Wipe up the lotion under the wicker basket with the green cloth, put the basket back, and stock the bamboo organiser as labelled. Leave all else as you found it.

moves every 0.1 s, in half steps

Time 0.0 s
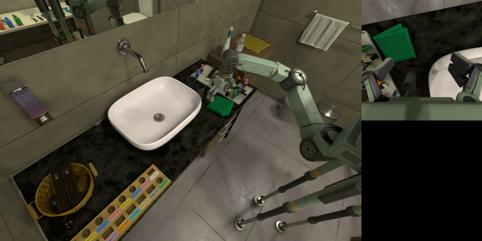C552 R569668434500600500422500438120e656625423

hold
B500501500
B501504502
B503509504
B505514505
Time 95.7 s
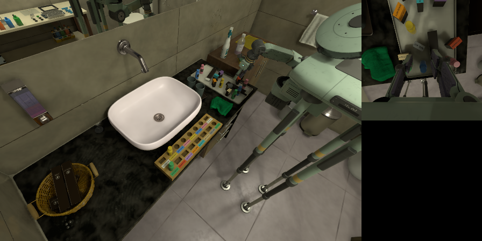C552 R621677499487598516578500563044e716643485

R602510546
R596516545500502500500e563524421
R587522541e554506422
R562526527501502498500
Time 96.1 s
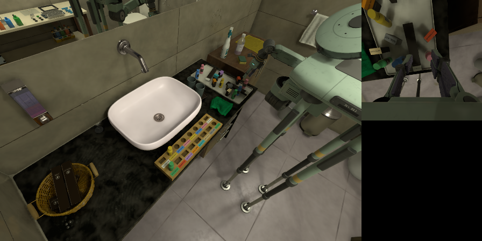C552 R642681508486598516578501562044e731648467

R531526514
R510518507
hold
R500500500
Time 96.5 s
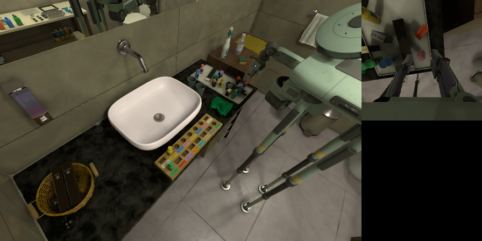C552 R646684510487598516579500562044e733650464

hold
hold
hold
hold
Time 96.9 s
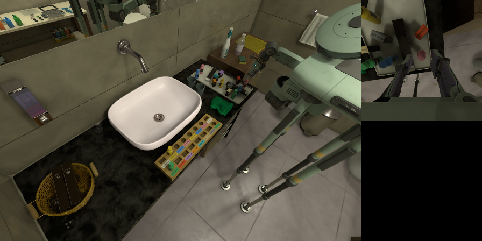C552 R646684510487598516579500562044e733650464

hold
R500516500
R500534500
R500552500
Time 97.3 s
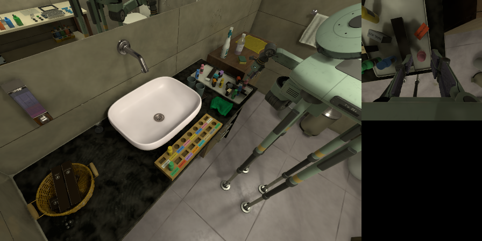C552 R646688510487598516579500562044e733652464

R500560500
R501554498
R501542498
R500522500
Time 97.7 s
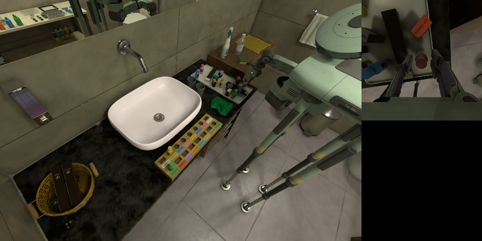C552 R646699510487598516579500562044e734658462

R500506500
hold
hold
hold
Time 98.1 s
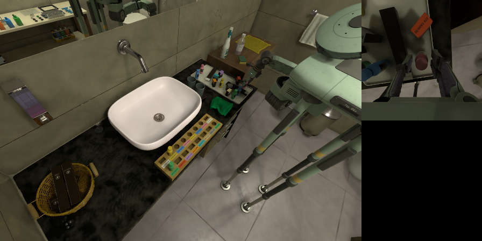C552 R646700510487598516579500562044e734658462

hold
R500500500500500500480
hold
hold
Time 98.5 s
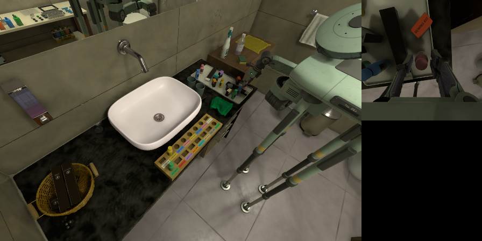C552 R646700510487598516579500562039e734658462

hold
hold
hold
hold
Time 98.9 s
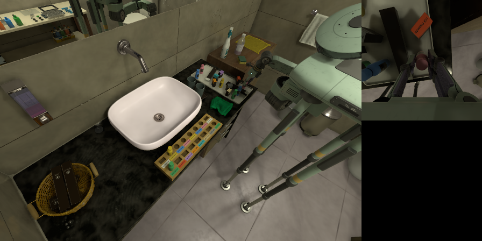C552 R646700510487598516579500562028e734658462

R500500500500500500495
hold
hold
hold
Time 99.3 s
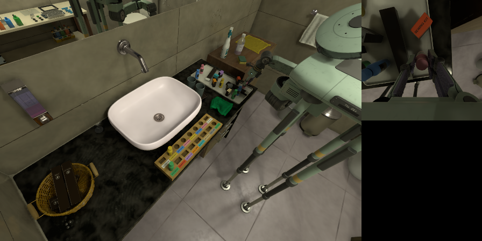C552 R646700510487598516579500562028e734658462

hold
hold
hold
R500484500
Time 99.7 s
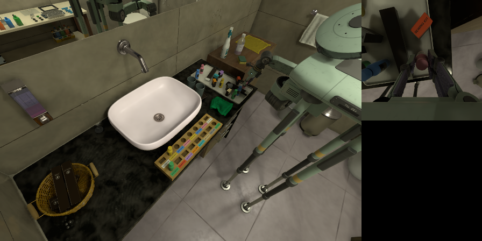C552 R646700510487598516579500562028e734658462

R498464499
R491438496
R477416492
R456412482
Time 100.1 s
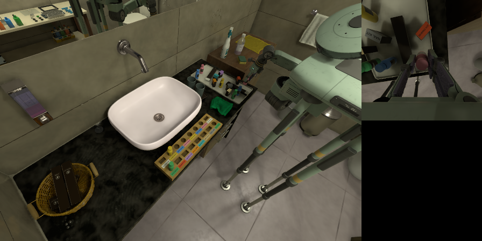C552 R644687509487598517579500562028e732651465

R438422473
R420440467
R408458461
R400474458
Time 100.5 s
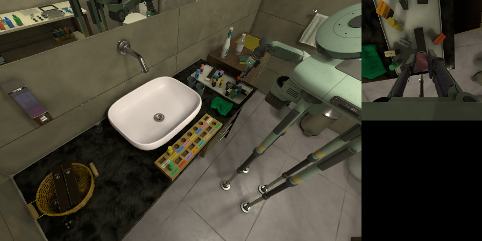C552 R628674502488598517579499562028e722636477

R403486457
R404492451
R406494447
R408494442e406462549
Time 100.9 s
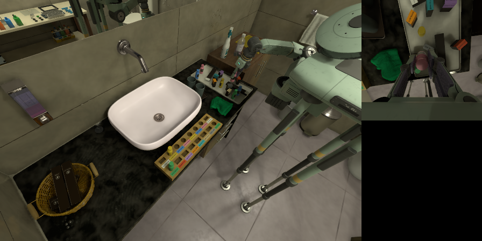C552 R607671492488598517579499562028e704624489

R413494435e397488556
R419494431e394494552
R421492428e386498546
R422492422e381486533
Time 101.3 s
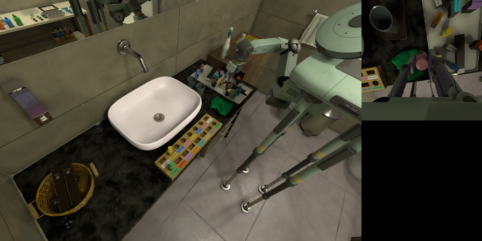C552 R589670477488598517579499562028e680621500

R427494420e382490522
R431494417e379492514
R432494418e375500508
R434492414e373500498
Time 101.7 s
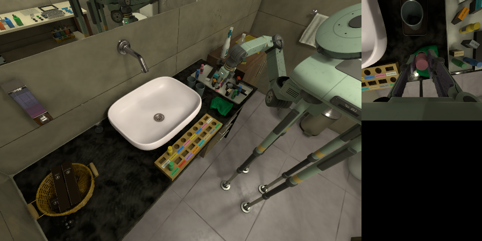C552 R574669459488598517579499562028e653619503

R436492410e382486483
R437492409e380490473
R439492409e380500468
R442494411e393494459
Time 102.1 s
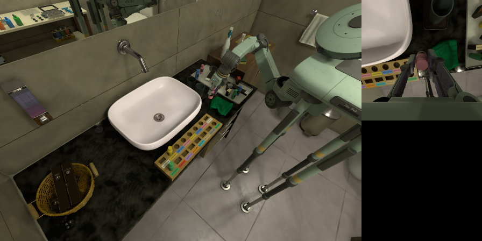C552 R560667440488598517579499562028e626618497

R442494411e403486448
R443492409e397506445
R439492408e398510439
R439494409e411498430
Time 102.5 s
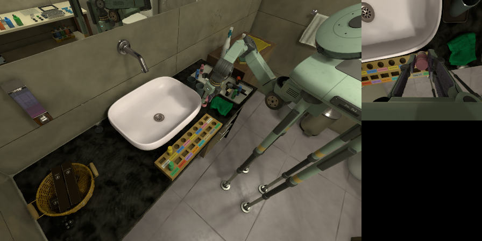C552 R547665420488598517579499562028e604617485

R440494410
R441494409
R441496409
R440504410
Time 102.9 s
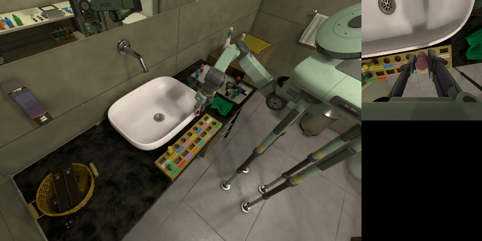C552 R535665400488598517579499562028e588615467

R441514413
R445528419
R453542431499498502500
R464556450e465536457
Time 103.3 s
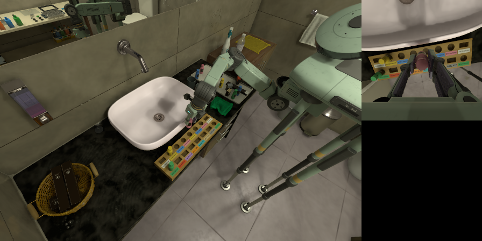C552 R523670383488598517579499562028e577618450

R475566464
R484572477
R491574487
R495562496
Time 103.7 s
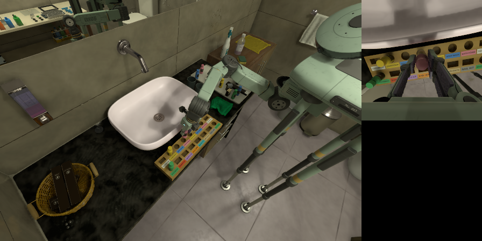C552 R519685377487598517578499562028e572626445

R498544499
R499520502
R500506500
hold
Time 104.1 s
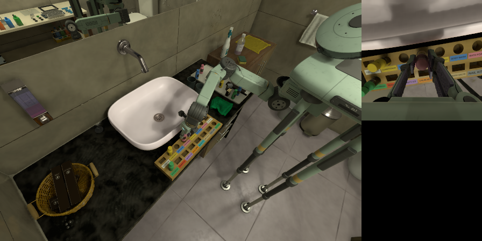C552 R519691377487598516578500562028e571629446

hold
hold
hold
hold
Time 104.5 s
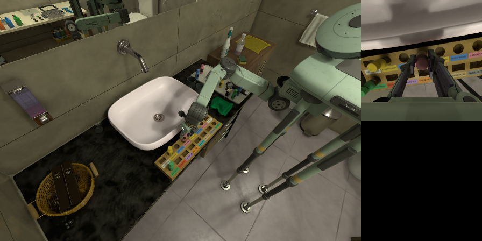C552 R519691377487598516578500562028e571629446

R500504500
R499508502
R499512502
R500514500
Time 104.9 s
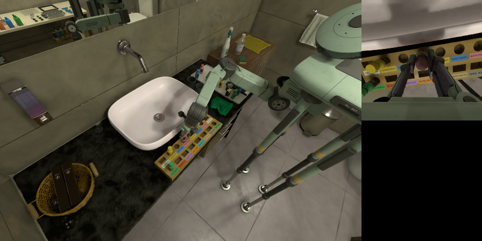C552 R519693377487598516578500562028e571630446

R500518500
R500522500
R500522500
R500518500499500502500
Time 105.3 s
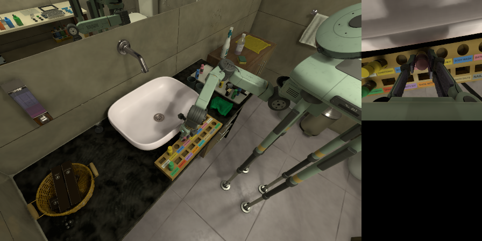C552 R519697377487598516578500562028e571632446

R500510500
R500504500
hold
hold
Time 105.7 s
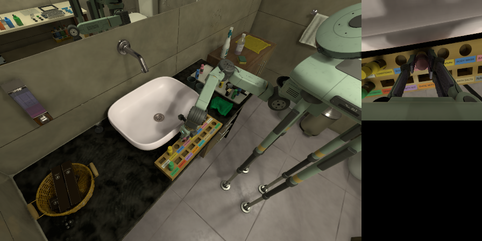C552 R519698377487598516578501562028e571632446

R500500500500500500516
hold
hold
hold
